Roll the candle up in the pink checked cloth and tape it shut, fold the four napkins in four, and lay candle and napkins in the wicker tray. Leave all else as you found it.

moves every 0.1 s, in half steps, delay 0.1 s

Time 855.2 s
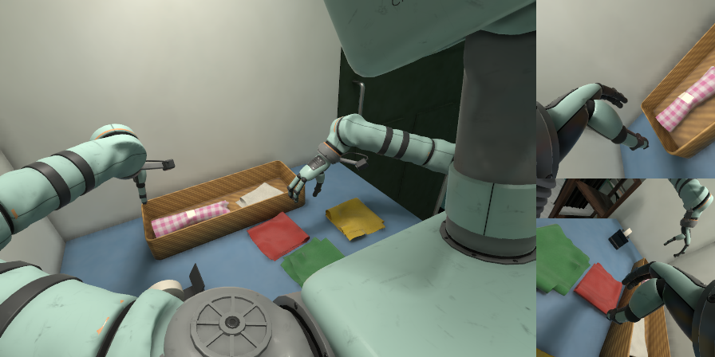C534 R516618400481598503411484456050t512508605i518571605m503571605e611594390 L416591386485598512542517411068t513501605i518420605m503420605e414545287

R532520455493494498500
R530522457494496497500
R530524457494496497500
R529526458496496499500
R528528459496496499500
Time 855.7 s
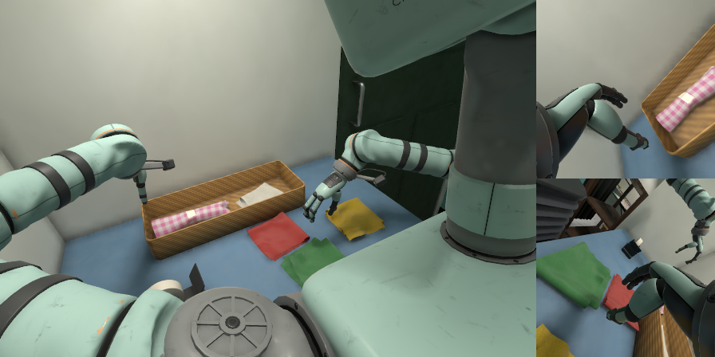C534 R525625388482598496413483454050t512508605i518571605m503571605e621598385 L416591386485598512542517411068t513501605i518420605m503420605e414545287

R526530458494496497500
R523532461496496499500
R522532465496496499500
R519524471
R513516479499498499500
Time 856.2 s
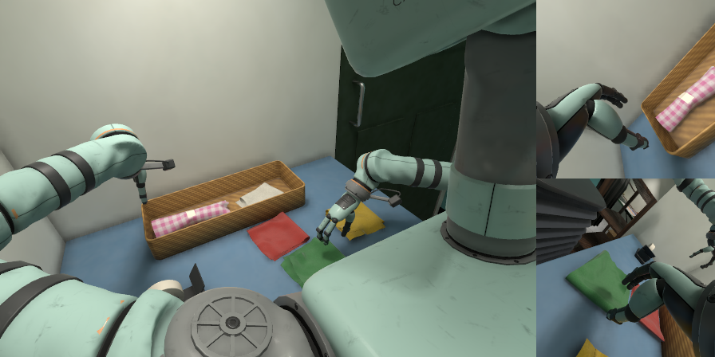C534 R531634377484598492414482451050t512508605i518571605m503571605e628602379 L416591386485598512542517411068t513501605i518420605m503420605e414545287

R507508490
hold
R501498499
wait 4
R500498500
hold
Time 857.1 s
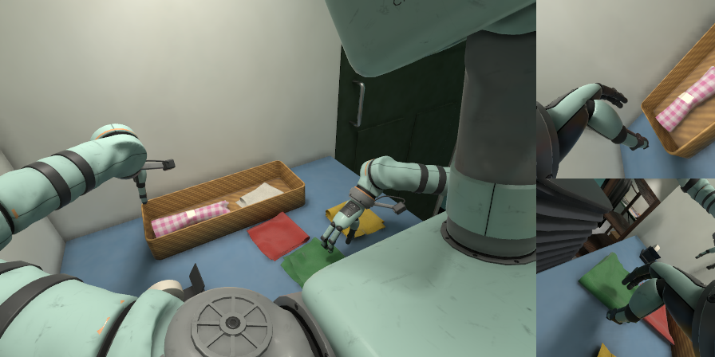C534 R533636375485598491415482451050t512508605i518571605m503571605e629603377 L416591386485598512542517411068t513501605i518420605m503420605e414545287

hold
hold
R501500499501500499500
R501504499501500496500
R501508499503500494500
R501510499504500493500
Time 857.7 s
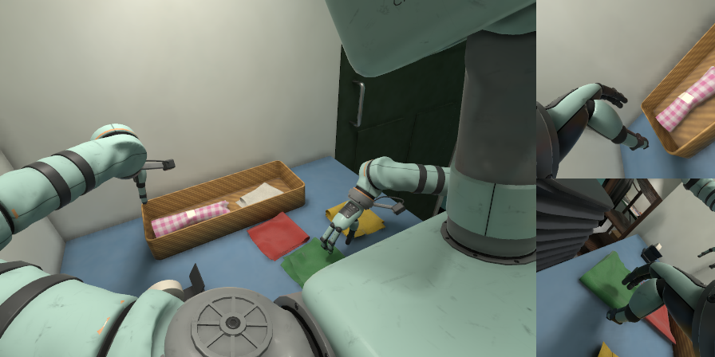C534 R533638375487599492414485451050t512508605i518571605m503571605e629603378 L416591386485598512542517411068t513501605i518420605m503420605e414545287

R503510497504500493500
R503510497504500496500
R501510499503500497500
R501512499
R501512499501500499500
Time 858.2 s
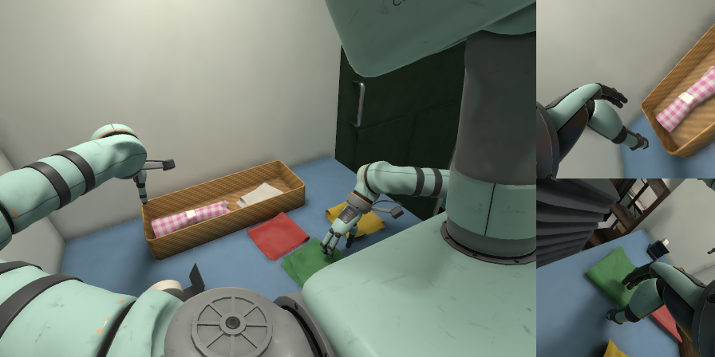C534 R533641375491600495414490450050t512508605i518571605m503571605e627603378 L416591386485598512542517411068t513501605i518420605m503420605e414545287

R500510497
R500506497
R501504499
R501506499
Rt501500500
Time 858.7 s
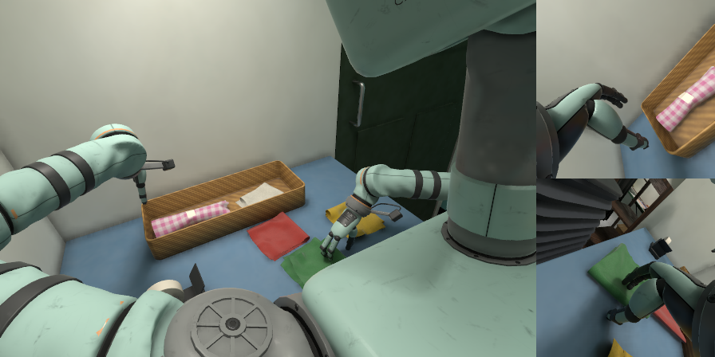C534 R533643375492600496414491450050t512508604i518571605m503571605e627604378 L416591386485598512542517411068t513501605i518420605m503420605e414545287

hold
hold
R499504499t501505500i500495500m500495500
R497504497
R496504496497500503500t500506500i500495500
R494504494496500504500i500495500m500495500
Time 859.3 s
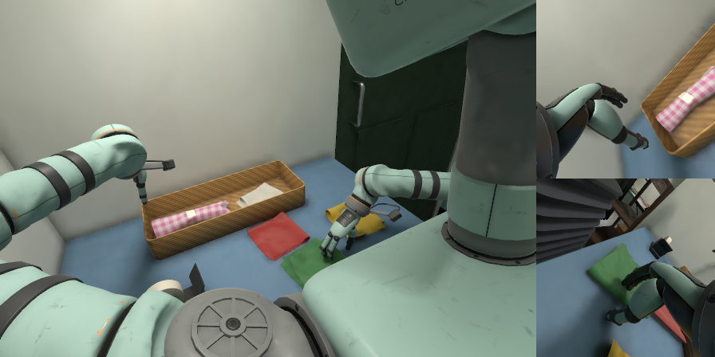C534 R533643375493600496414492450048t513507604i518567605m503568605e626604378 L416591386485598512542517411068t513501605i518420605m503420605e414545288

R494504494497500506500t500506500i500495500
R494504494497500506500t500502500i500495500m500496500
R494504494497500506500t500502500i500495500m500496500
R494506494497500506500i500495500m500496500
R494506494496500507500t500503500i500495500m500496500
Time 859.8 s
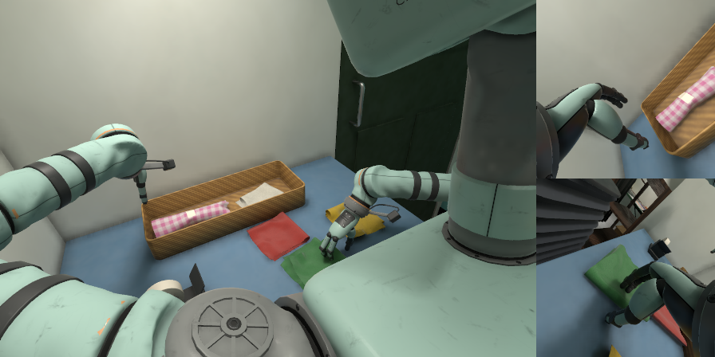C534 R532643374491599495414489450045t512503604i518560605m504562605e626605378 L416591386485598512542517411068t513501605i518420605m503420605e414545288

R494506494494500508500t500503500i500495500m500496500
R493506493496500510500i500495500m500496500
R493508493494500511500t500503500i500495500m500496500
R494508494493500513500i500494500m500496500
R494510494493500513500t500503500i500494500m500496500
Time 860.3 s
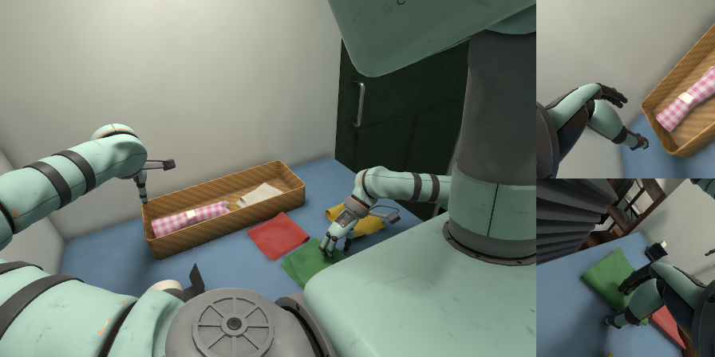C534 R530643373486599493415484450041t512500604i518553605m504556605e626607376 L416591386485598512542517411068t513501605i518420605m503420605e414545288

R493512496490500515500t500503500i500494499m500496500
R494514494490500515500t500503500i500494499m500496500
R494516494493500513500t500502500i500495500m500496500
Rm500496500
Rt500502500i500497500m500496500
